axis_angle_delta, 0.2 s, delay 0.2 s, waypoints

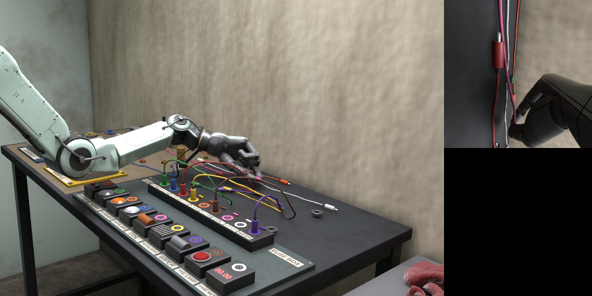R 659 -442 37, -34 -80 -50, 90 -43 9, 0, tips 18 42 149, 21 70 151, 8 53 80, -13 50 71. Base. Camera -566 -829 476, 89 36 -27, 38 -93 2

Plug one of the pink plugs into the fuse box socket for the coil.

position: -0.2 -2.2 4.5; rotation: 0.89 -0.45 0.00 11.5; thumb: 0.0 0.7 -0.2; index: 0.1 -0.7 -0.2; middle: 0.0 0.0 -0.1; ring: 0.0 0.0 0.0
base: 0.0 0.0 0.0
